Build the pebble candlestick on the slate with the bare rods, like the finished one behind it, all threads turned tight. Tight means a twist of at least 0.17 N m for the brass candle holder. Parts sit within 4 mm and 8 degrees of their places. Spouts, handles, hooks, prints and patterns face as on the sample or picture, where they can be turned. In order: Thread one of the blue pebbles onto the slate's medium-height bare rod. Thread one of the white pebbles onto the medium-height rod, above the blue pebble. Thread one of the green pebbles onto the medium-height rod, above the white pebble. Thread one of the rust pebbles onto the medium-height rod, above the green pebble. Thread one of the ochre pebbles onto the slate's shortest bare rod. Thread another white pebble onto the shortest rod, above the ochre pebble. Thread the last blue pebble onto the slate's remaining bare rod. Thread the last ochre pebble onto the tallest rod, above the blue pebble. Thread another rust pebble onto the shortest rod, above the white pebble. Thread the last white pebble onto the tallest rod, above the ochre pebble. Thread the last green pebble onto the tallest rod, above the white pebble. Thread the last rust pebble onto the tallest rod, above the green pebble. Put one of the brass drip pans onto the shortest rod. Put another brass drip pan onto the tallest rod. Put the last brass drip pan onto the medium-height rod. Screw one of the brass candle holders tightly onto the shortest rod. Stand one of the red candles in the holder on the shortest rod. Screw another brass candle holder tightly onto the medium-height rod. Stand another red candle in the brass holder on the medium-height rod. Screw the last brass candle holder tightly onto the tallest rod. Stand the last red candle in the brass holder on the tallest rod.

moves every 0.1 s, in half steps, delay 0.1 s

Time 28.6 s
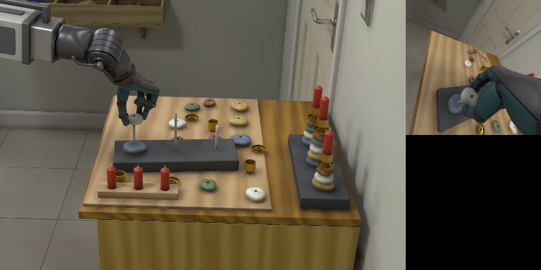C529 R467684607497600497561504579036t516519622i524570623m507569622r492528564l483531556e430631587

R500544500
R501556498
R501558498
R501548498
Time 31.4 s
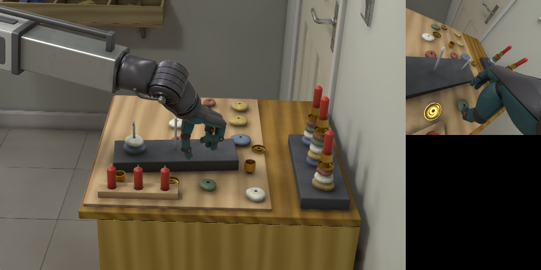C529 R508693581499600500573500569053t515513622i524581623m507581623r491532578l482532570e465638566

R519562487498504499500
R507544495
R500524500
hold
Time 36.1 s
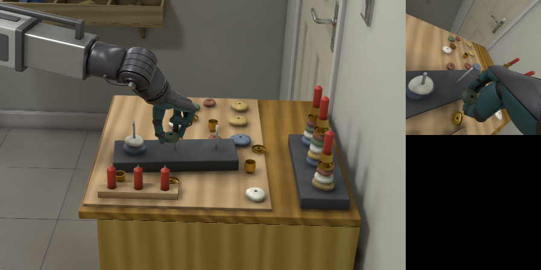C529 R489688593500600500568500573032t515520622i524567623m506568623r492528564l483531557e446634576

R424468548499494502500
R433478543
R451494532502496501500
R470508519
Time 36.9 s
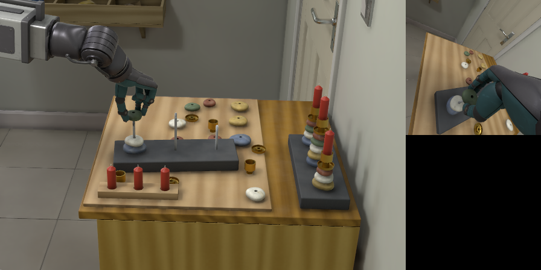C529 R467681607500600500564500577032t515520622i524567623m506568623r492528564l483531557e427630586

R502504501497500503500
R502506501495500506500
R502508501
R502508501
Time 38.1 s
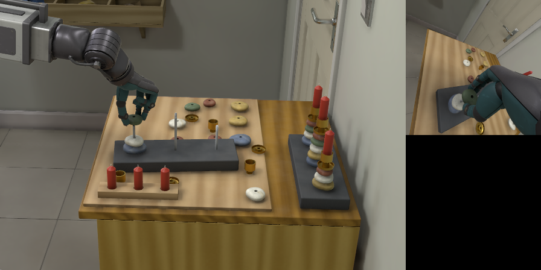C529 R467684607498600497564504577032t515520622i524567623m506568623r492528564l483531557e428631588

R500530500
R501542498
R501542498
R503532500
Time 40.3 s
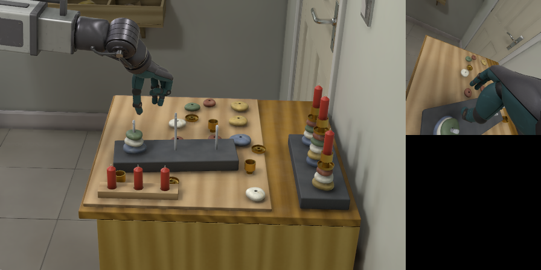C529 R474683621498600497558503582053t515513622i524580623m506580623r492531573l482531565e439630599

R554528590501488498500r500500502l500501502
R553528591503486500500r500500502l500501502
R554528590504486498500l500501503
R554528590503486497500
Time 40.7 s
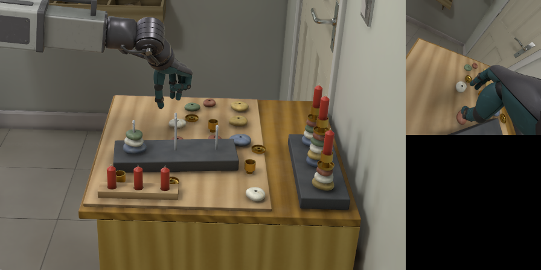C529 R486688642498600498549503587051t515514622i524581623m507581623r491531577l482532568e452635614

R554530590501486498500
R553530591501488498500l500500501
R554528590503488500500
R553526589504488498500
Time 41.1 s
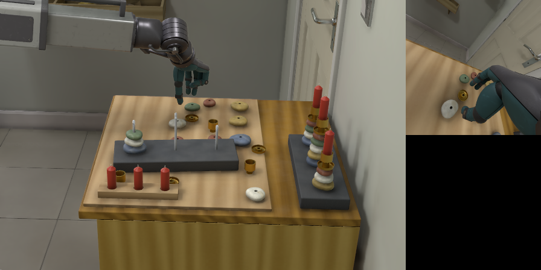C529 R497694662499600498540502592051t515514622i524581623m507581623r491531578l482533570e466641630

R553528589503490497500
R549530583501492498500
R543530572501494498500
R532526552501496498500
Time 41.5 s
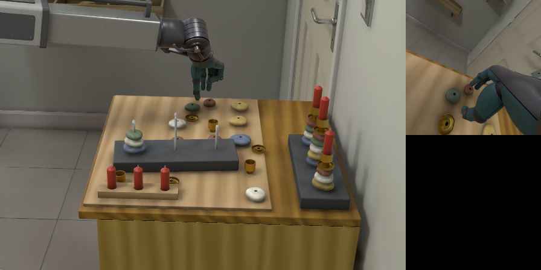C529 R508700681499600499533501594051t515514622i524581623m507581623r491531578l482533570e478646646

R520522531
R509514514503498500500
hold
R500500497500500500500
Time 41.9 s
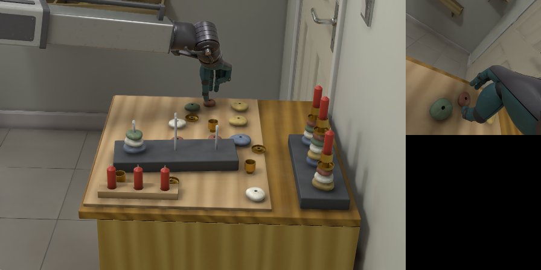C529 R512705689500600500531500595051t515514622i524581623m507581623r491531578l482533570e484650653

hold
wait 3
R500498497
R501498496
hold
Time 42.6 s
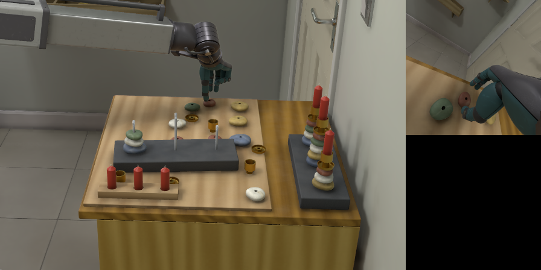C529 R512705689500600500531500595051t515514622i524581623m506581623r491531578l482533570e484650653

hold
hold
R500512497
R500524497
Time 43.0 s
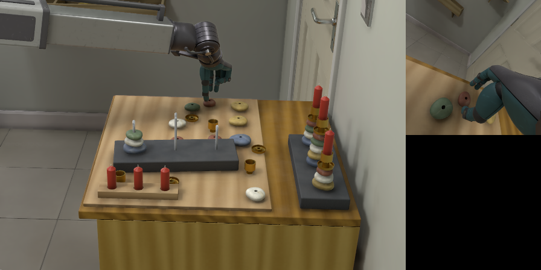C529 R512704688500600500531500595051t515514622i524581623m506581623r491531578l482533570e484650652

R500530497
R501526498
R501520498
R500514497
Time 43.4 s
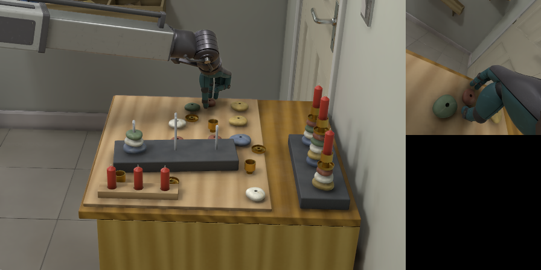C529 R512710688500600500531500595051t515514622i524581623m507581623r491531578l482533570e484655652

hold
hold
Rt500504499i500502499m500497499
Rt500510498i499499500m500494499r500499496l501499498
R500502500t501517497i499495500m500491498l501499496
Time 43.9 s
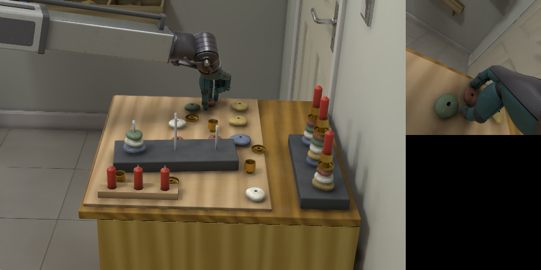C529 R512711688500600500531500595051t515515622i524581623m506581623r491531578l482533570e484657652

Ri499494500m500492499r500499496l502499496
Ri500495500r500499496l502500496
Rt500509498i500493499m500491499r500499496l501500496
Rt500510497m500490498r500499496l501499496
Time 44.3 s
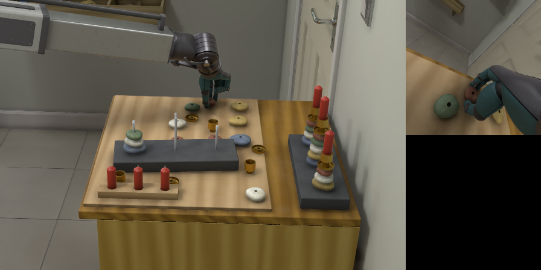C529 R512712688500600500531500595034t516527620i523577623m506575622r492530575l483531566e484657652

Rt500511497i500494499m499489498r500499496l501499496
Rt500512497r500499496l501500496
Rr500499496l500500497
Rt500513497m500491498r500499496
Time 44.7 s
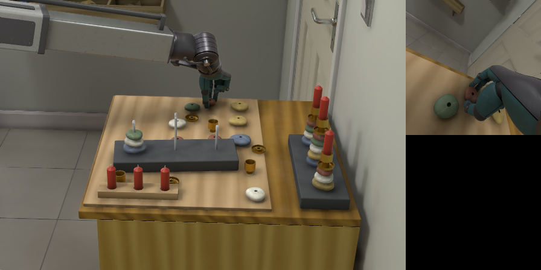C529 R512712688500600500531500595032t516526621i524575623m506573622r492529570l484530560e484657652

R503500497r500500496l500500499
R503488497
R500472494
R492454482t500508497i500498500m500494498r500500497
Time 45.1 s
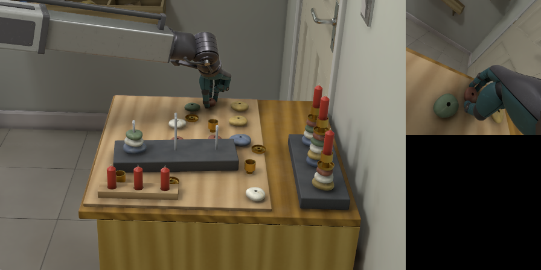C529 R512711688500600500531500595032t516526621i524574623m506573623r492528566l483531557e484656652

R481444464
R468448440
R455456421t500510498i499497500m500493499r500501498
R450464408t500512497i499496500m500492498
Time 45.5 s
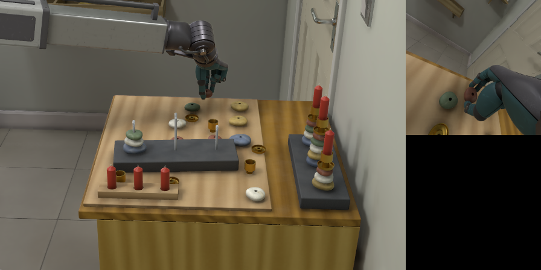C529 R508701681500600500531500595033t516526621i524575623m506573622r492528565l483531557e479647646

R448470407t500513497m500491498
R450472406t501515495i499495499m500490497
R450472406
R447472406i500494499m500489497
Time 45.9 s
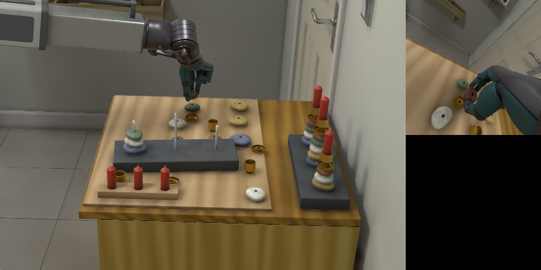C529 R498694662500600500531500595032t516526621i523574623m506573623r492529564l483531557e468641629

R448474407t500515496
R448474407
R450474406
R448472404
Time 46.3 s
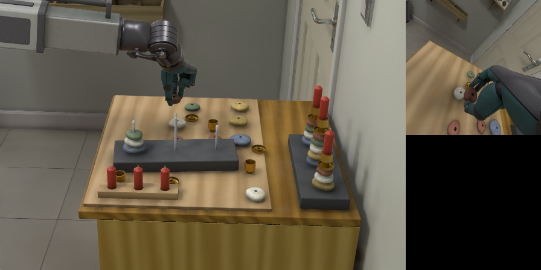C529 R487688643500600500531500595032t516526621i524574623m506572623r492529564l483531557e457636612

R450472406
R448472404
R450476406
R453482411
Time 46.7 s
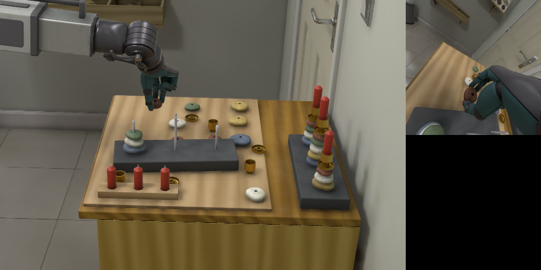C529 R477683626501600500531500595032t516526622i524574623m506572623r492529564l483531557e445631596

R458488421
R469500441
R483510464
R495512485t500514496i499497500m500491498
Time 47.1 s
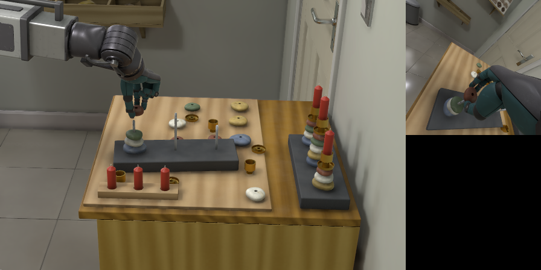C529 R467680607500600500531500595032t516526622i524574623m506572623r492529564l483531557e437629583

R500506494t500511497i499498500m500492498
hold
hold
hold
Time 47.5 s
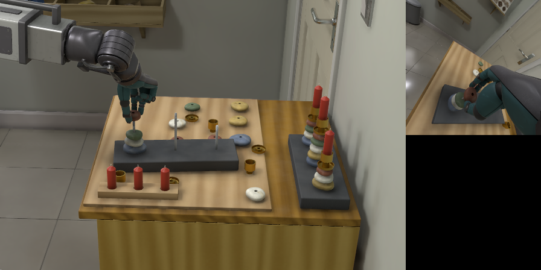C529 R466682605500600500531500595032t516526622i523574623m506572623r492529564l483531557e436630582

hold
hold
R502500501
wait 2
R503502500
hold
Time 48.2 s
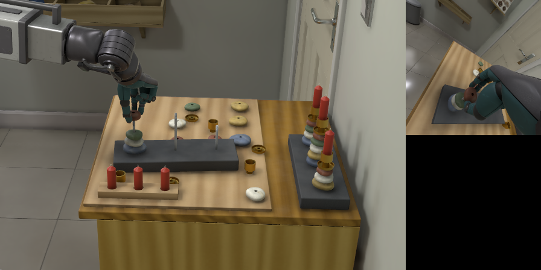C529 R466682605500600499531501595032t516526622i523574623m506572623r492529564l483531557e436630582

R502502501496500499500
R500502503488500495500
R500504503487500494500
R502506501
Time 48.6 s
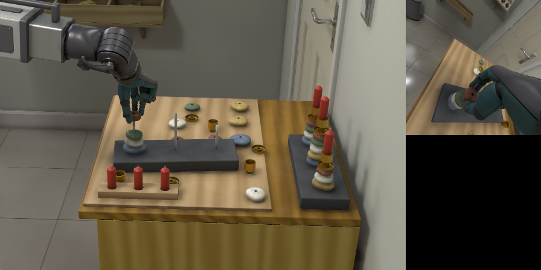C529 R466682606502600494531505595032t516526622i523574623m506572623r492529564l483531557e436629584

R503506500
R501506498498500499500
R501506498
R500506500
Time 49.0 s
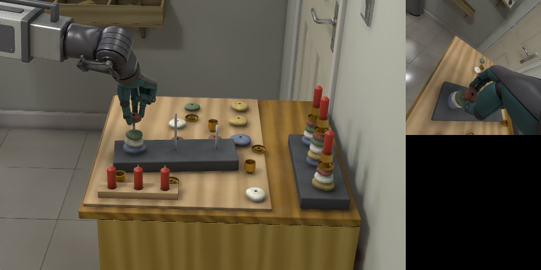C529 R466683606504600492531507595032t516526622i523574623m506572623r492529564l483531557e435630585

R501506498
hold
hold
Rt499511497i500497500
R502500501
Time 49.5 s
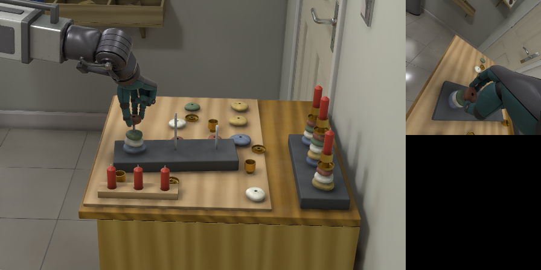C529 R466684605504600492531507595032t516526622i523574623m506572623r492529564l483531557e434630585

hold
R501502498
R501516498
R501530498
